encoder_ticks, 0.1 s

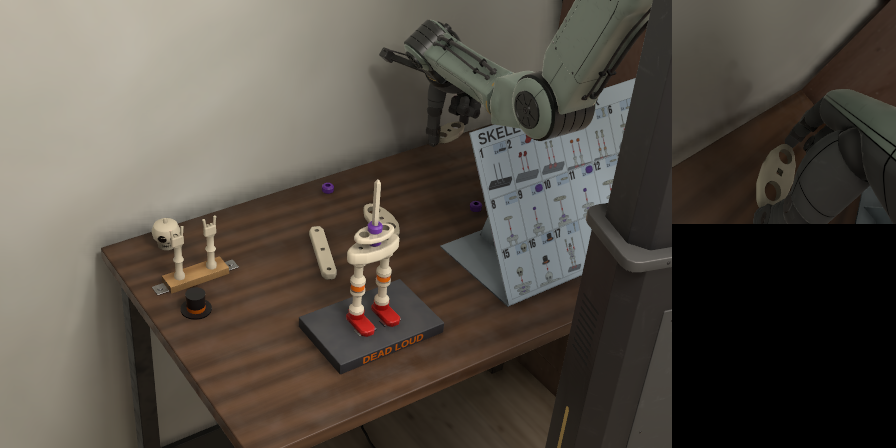R joints -12 16 70 -36 -74 74, 638 9 97, -1 -1 -100, 56 -83 0, 54, tips 20 8 149, 19 108 150, 8 54 76, -13 51 68. Torso joints 775. Base. Camera -1049 776 1216, 76 -25 -60, -28 -96 3
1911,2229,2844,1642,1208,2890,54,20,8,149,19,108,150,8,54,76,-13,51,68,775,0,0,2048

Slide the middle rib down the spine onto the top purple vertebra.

1902,2186,2965,1675,1192,2761,39,19,16,149,20,100,151,8,55,76,-13,51,68,775,0,0,2048
